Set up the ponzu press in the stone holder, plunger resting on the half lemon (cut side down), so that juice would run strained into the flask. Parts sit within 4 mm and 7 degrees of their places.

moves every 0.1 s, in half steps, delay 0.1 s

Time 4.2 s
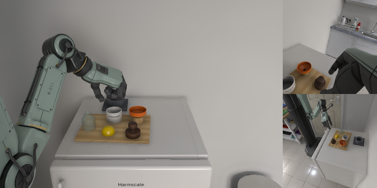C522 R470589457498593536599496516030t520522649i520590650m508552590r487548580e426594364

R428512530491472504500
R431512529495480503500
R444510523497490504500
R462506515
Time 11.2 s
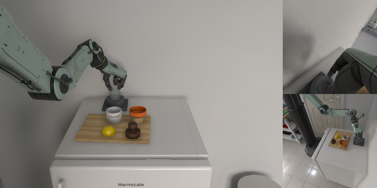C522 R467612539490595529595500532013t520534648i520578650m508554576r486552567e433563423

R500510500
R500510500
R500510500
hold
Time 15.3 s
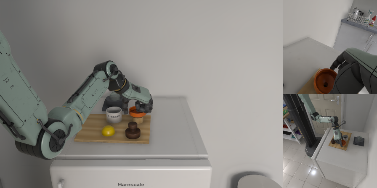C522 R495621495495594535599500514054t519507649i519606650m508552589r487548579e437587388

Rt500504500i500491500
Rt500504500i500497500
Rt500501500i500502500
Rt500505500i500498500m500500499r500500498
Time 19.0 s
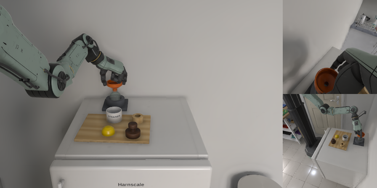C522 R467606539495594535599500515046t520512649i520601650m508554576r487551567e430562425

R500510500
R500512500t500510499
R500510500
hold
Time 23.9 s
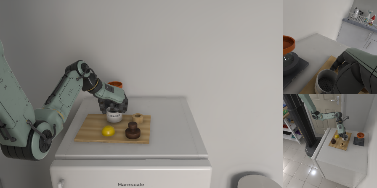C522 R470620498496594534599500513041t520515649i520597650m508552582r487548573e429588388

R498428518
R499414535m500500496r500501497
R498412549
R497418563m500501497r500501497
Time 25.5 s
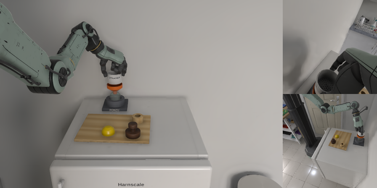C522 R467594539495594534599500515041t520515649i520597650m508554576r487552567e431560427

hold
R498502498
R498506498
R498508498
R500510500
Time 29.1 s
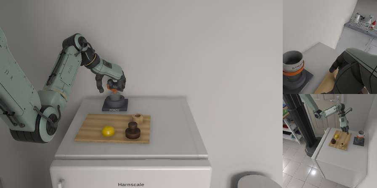C522 R468602498495594533599500516041t520514649i520596650m508552589r487548580e429585393

R499540396t500501500i500499500m500500501r500500501
R501544398t500502500i500498500m500500501r500500501
R500550402i500502500
R497552414496500499500
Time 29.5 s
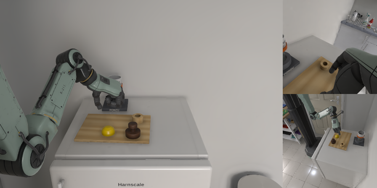C522 R468611476495595532599500517038t519517649i520594650m508552590r487548580e426593371

R498552430
R499544457
R498532481
R499520496
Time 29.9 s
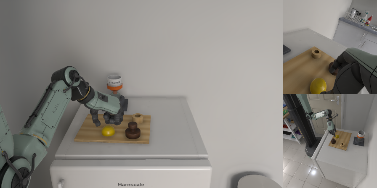C522 R468620466495595531599500517038t519517649i520596650m508552590r487548580e424595359

hold
hold
R500500502
R498510508
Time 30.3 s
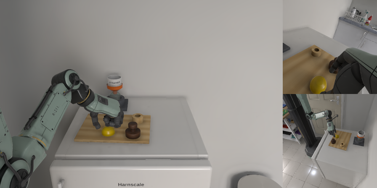C522 R468622466495595530599500517038t519517649i520596650m508552590r487548580e424595359

R498520518t500502500i500498500
R497526524r500500499
R495526524t500506500i500494500m500500497r500500497
R497518516t500502500i500498500m499500500r500500499
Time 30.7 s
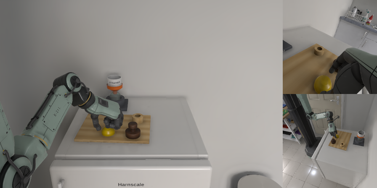C522 R467627470495595530599500517034t520520649i520593650m508552589r487549579e424594362

R499508506t500504500i500496500m500500501r500500501
Rt500506500i500494500
Rt500509500i500490500
Rt500501500i500498500
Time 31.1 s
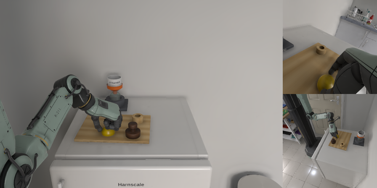C522 R467628471495595530599500517024t520526649i520586650m508552590r487548580e424594362

Rt500505499i500495499m500500497r500500498
Rt501507499i501494499m500499496r500500496
Rm500500496
R500498500t501508499i501493499m500500496r500500496
R500488502i500492499m500500496r500500497
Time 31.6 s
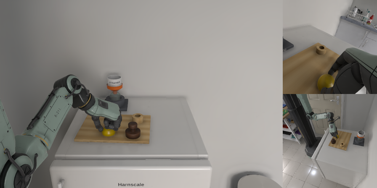C522 R467628471495595530599500517022t520527649i520585650m508552585r487549576e424594362

R501474504m500500496r500500497
R500454518t500508499i501492499m500500496r500501497
R501436533
R501426553500498502500m500500496r500501497
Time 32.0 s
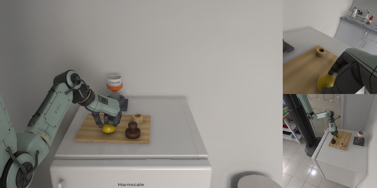C522 R467620474495595531599500517022t520528649i520585650m508552580r487549572e425594368

R502428568
R502430578i501492498m500501498r500501497
R501434582
R501440584
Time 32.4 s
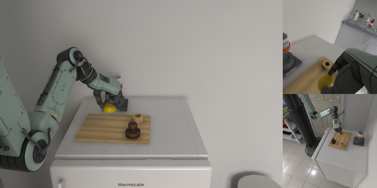C522 R467606486494595530598501518022t519528649i520584650m508553577r487550569e428590383

R501442584
R502446588
R502450590
R501454592
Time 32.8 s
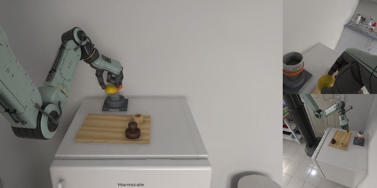C522 R467593508494595530598501518022t519528649i520584650m508553577r487551568e430577408

R503460595502498498500
R502470597
R501482592
R501502574
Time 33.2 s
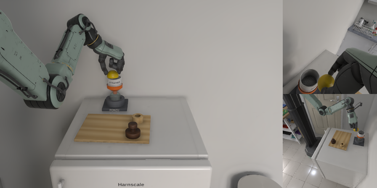C522 R467585529494595530598500518022t519528649i520584650m508553577r487551568e431562425

R502522551
R501528525
R500524508502500500500
R500514500
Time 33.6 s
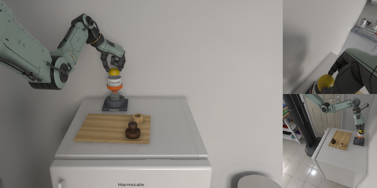C522 R467589539494595530598500518022t519528649i520584650m508553577r487551568e431557429

hold
hold
hold
R502502500
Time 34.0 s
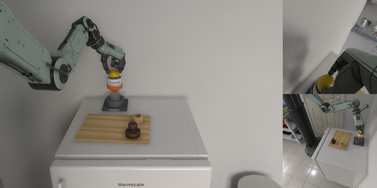C522 R467590539494595530598500518022t519528649i520584650m508553577r487551568e431558429

R502506500
R502510500
R502510500
R500510500
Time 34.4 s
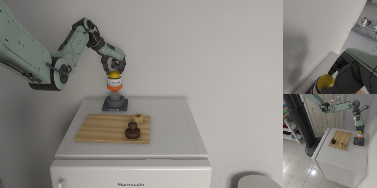C522 R467592539494595530598500519022t519528649i520584650m508553577r487551568e432558429

R500512500
R500512500
R500510500
hold
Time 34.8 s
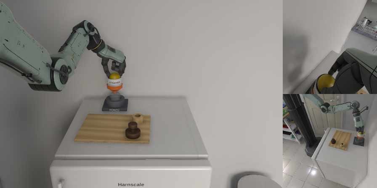C522 R467594539494595530598500518022t519528649i520584650m508553577r487551568e432558428

hold
Ri501493499m500501499r500501500
Rt500504499i500497499
R500496498t500499500i500500499m500499500r500499500
Ri500501500m500499501r500499500
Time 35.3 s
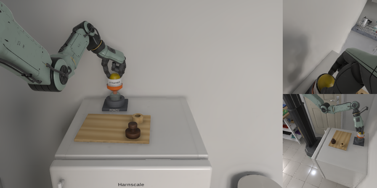C522 R467594539494595530598500518023t519527649i520585649m508554576r487551568e432558428

Rt500499500
Rt500498500i500502501m500500502r500500502
Rt500495500i500505500m500499507r500499506
Rt500492500i500508500m500500507r500499506
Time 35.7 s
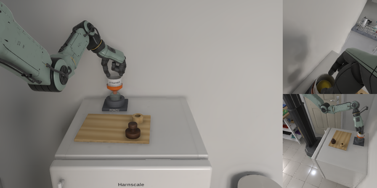C522 R468594539494595530598500518027t519524649i520588650m508552579r487550570e432559428

Rt500492500i500508500m500500507r500499507
Rm500500506r500499506
R500494498m500500505
R501482494r500500502
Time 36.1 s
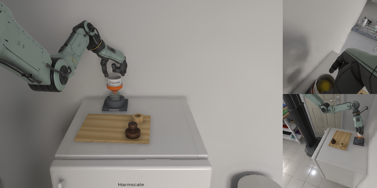C522 R468593539494595530598500519038t519517649i520595650m508552588r487548578e432559428

R505476476r500500501
R512478451t500501500r500500501
R521488427500502500500
R527498410t500505500i500496500m500500499r500500499
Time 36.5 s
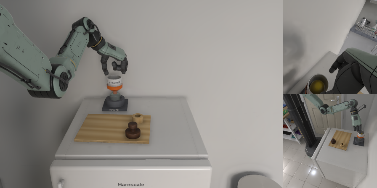C522 R470589529494595531598500518038t519517649i520596650m508552589r487548580e433565422

R529510400500504500500t500502500i500498500m500500501r500500501
R529518398500506500500r500500501
R529522400t500505499i500495499m500500499r500500499
R529526400498504500500t500501500i500499500m499500500r500500499
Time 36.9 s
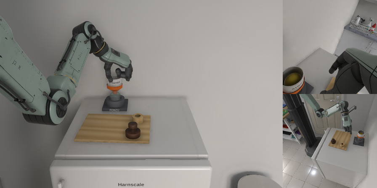C522 R476591510495595532599500515034t519520649i520593650m508552590r487548580e434575410

R529530400498506500500
R531532400498506500500m500500501r500500501
R531534402500506500500
R528536404
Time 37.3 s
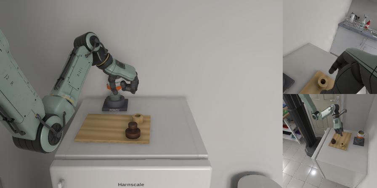C522 R484599486497595532599500511033t519520649i520592650m508552590r487548580e434587388

R528540406498504502500
R529542408498506500500
R525546419
R519546437500502500500
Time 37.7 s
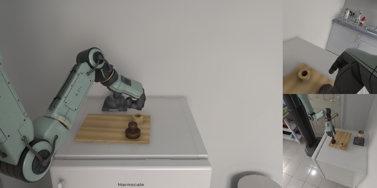C522 R490608466497595532600500508033t519520649i520592650m508552590r487548580e431593370

R514538460
R508530483
R503518496
hold
